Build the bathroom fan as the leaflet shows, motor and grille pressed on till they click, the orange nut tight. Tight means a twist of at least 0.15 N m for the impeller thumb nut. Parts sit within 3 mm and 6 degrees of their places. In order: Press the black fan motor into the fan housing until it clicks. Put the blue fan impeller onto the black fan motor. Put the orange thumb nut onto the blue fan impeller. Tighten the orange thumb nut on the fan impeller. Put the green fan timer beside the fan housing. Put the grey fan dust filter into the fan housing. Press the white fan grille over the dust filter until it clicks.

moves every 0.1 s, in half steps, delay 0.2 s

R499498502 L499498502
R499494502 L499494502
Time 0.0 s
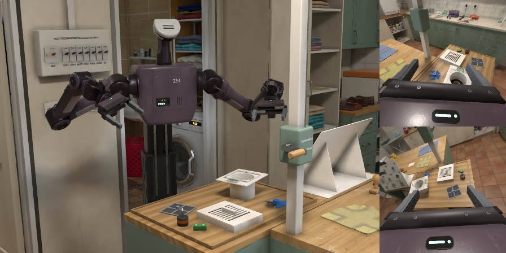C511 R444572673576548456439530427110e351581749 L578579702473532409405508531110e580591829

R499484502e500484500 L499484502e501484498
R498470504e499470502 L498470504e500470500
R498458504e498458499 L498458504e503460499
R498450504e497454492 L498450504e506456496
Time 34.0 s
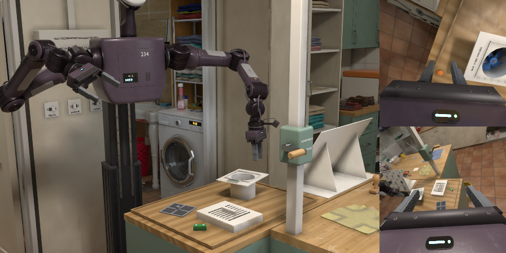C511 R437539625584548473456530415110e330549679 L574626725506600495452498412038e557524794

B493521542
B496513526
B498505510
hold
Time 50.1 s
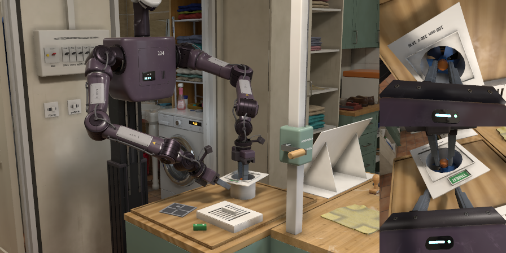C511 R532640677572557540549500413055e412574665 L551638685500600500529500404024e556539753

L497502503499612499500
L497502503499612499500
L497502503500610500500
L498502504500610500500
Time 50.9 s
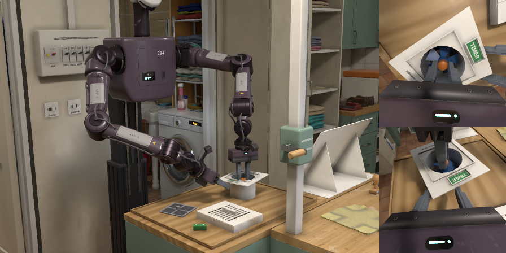C511 R532640676572557540549500413055e413574665 L551638685500600500402500480024e556527747

L500502503500610500500e493498490
L500502503499610499500e496500493
L500502503499612499500e496502493
L500502503500604500512
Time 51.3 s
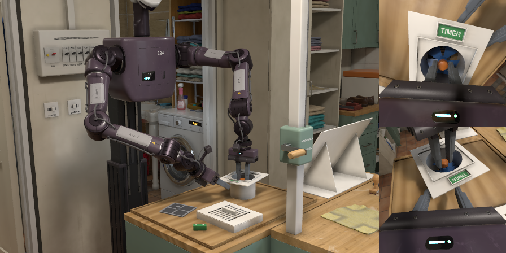C511 R532639676572557540549500413055e413574665 L551638685500600500419500559024e554522744

L500502503500564500500
L500502503499524499500
hold
hold
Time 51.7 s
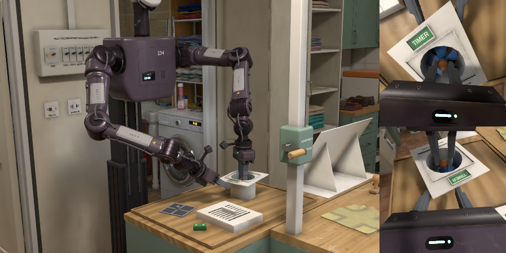C511 R532639676572557540549500413055e413574665 L551638685499600500475500597024e553520743

L499500501500498500500
L499498501500492500500
L499498501500454500500
L497498503500414500500
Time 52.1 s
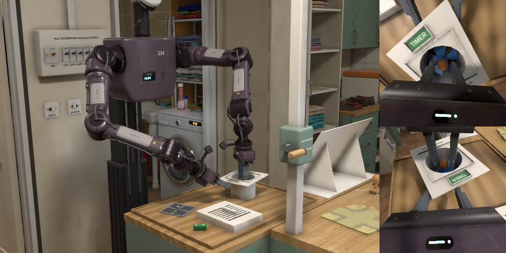C511 R532640676572557540549500413055e413574665 L551639685500600500477500597036e553520743

L498498504500396500500
L500498503500394500500
L500498503500392500500
L497498503500392500500
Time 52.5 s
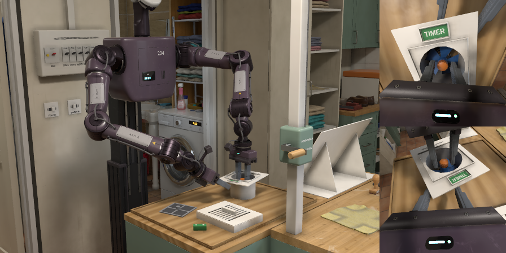C511 R532639676572557540549500413055e412574665 L551638685500600500430500572036e555525746

L497500503500392500500
L497500503500394500500
L497498503500394500500
L499498501500392500500
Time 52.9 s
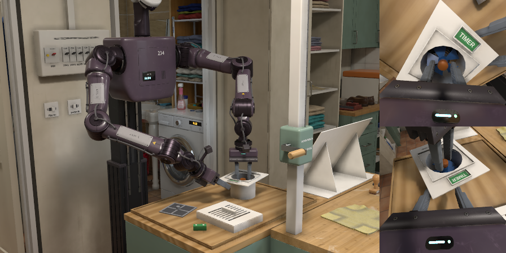C511 R532640676572557540549500413055e412574665 L551638685500600500400500498036e556531749

L497498503500392500500
L497498503500394500500
L499498501500392500500
L499500501501392501500
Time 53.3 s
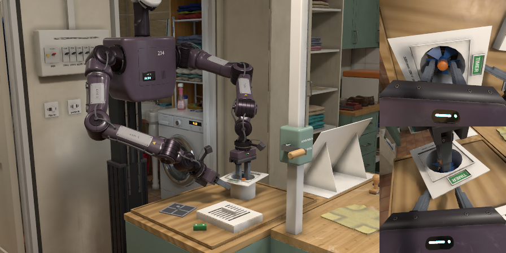C511 R532640676572557540549500413055e412574665 L551638685500600500433500426036e556537752

L499500501500394500500
L499498501500394500500e493516498
L499498501500394500500
L499498501500392500500
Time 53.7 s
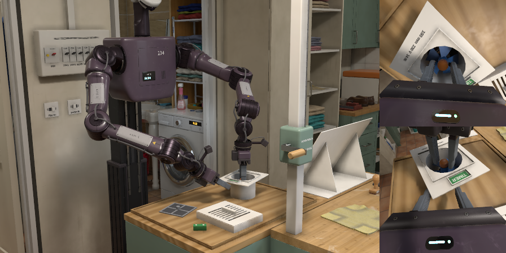C511 R532640676572557540549500413055e412574665 L551638685500600500509500400036e555543754

L497498503500392500500
L499498501500394500500
L499498501500392500500e490514495
L499498501501392501500e495502494
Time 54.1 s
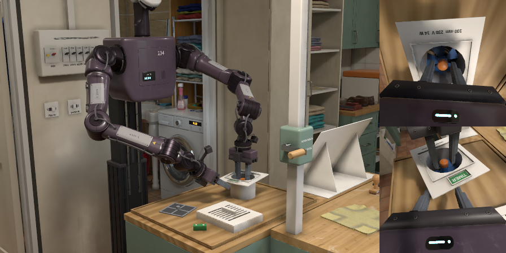C511 R532640676572557540549500413055e412574665 L551638685500600500578500438036e554547755

L499498501500394500500
L500498503500392500500e497500494
L497498503500392500500e499496493
L499498501500392500500e498496491
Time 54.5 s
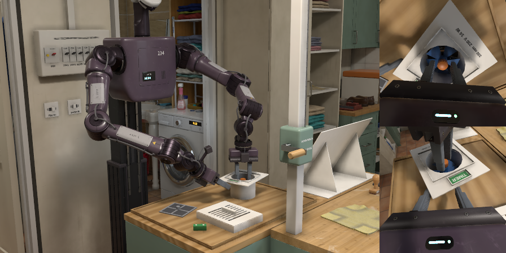C511 R532640676572557540549500413055e412574665 L551638684500600500599500515036e553550756

L499498501500392500500
L500498503500400500500
L498500504499440501500
L499498501499480501500
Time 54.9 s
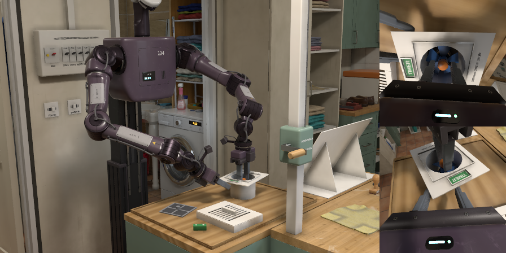C511 R532639676572557540549500413055e412574665 L551638684500600500557500582036e553550756

hold
L497498503
hold
L499498501500500500465
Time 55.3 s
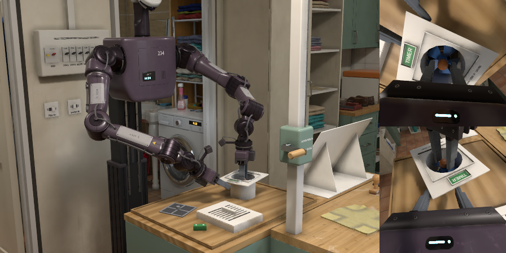C511 R532640676572557540549500413055e412574665 L551638685499600500532501595036e552551756

L499498501
hold
hold
hold
hold
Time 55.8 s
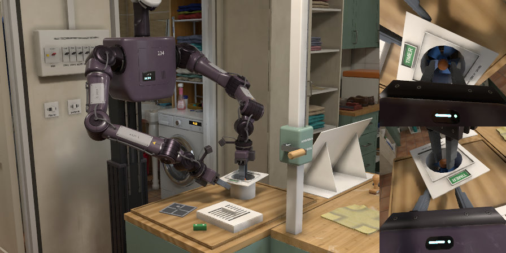C511 R532640676572557540549500413055e412574665 L551638684499600500532501595028e552551756

L497498503500508500500
L499498501500546500500
L497498503499586499500
L497498503499604499500e508476488
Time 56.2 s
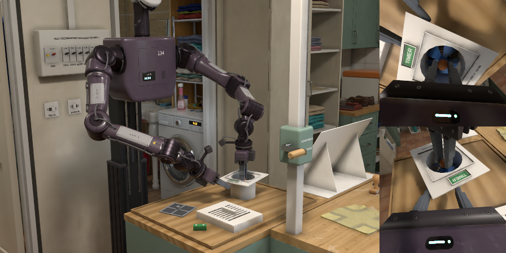C511 R532640676572557540549500413055e412574665 L551638685499600500534500594024e552551756

L499498501500606500500
L500498503500606500500
L498498504499608499500
L498498504499608499500
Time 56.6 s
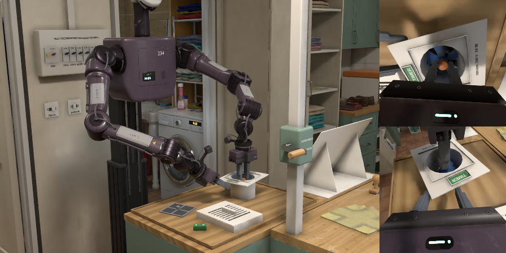C511 R532640677572557540549500413055e412574665 L551638684499600500588501548024e554547755

L500500503501608499500
L500500503501608499500e499474482
L498498504499606499500
L500498503499606499500
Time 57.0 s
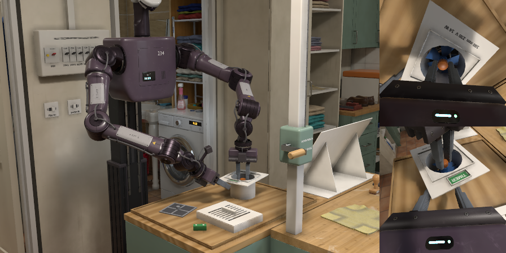C511 R532640676572557540549500413055e412574665 L551638684499600500595501468024e555543754

L500500503499608499500
L497500503499608499500
L497500503499608499500e498472480
L499500501500608500500
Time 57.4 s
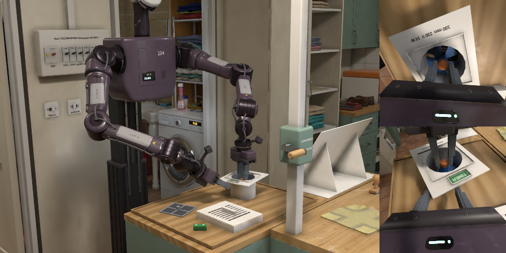C511 R532640676572557540549500413055e412574665 L551638685499600500542500409024e556538752

L500500503500606500500
L500500503499606499500
L500500503499608499500
L500500503500608500500
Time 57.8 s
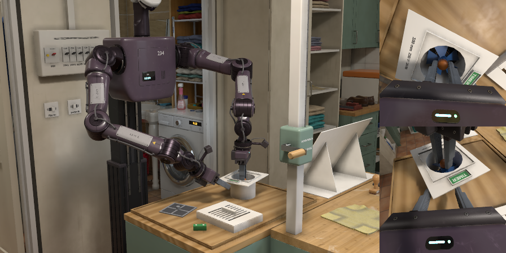C511 R532639677572557540549500413055e412574665 L551638685500600500463500407024e556532749

L499500501500608500500
L499500501500608500500e488472478
L499500501500608500500
L499500501500606500500e492490488
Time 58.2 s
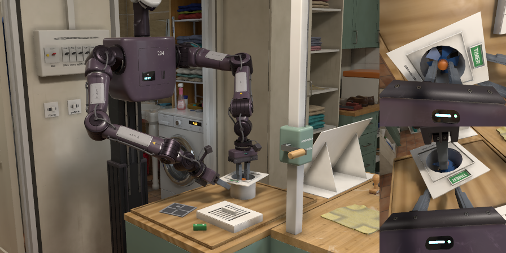C511 R532640677572557540549500413055e413574665 L551638685500600500407500464024e555526746

L499500501500608500500e496504496
L499500501499608501500e497504497
L499500501499608501500e497504497
L499500501500606500500
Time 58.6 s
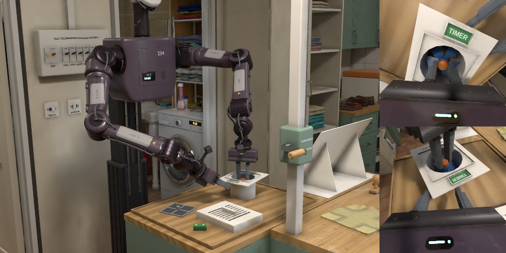C511 R532640676572557540549500413055e413574665 L551638685500600500410500543024e554522744

L499500501500600500512e489490485
L499500501500562500500
L499500501500522500500
hold
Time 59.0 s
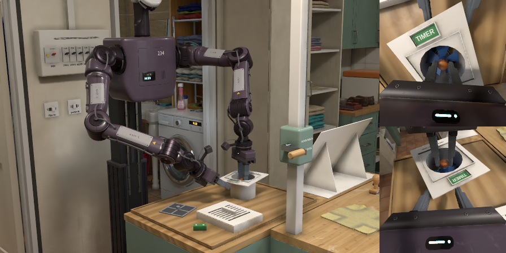C511 R532639677572557540549500413055e412574665 L551638685500600500468500595024e553520743

hold
hold
L497496503499492499500
L497498503499454499500
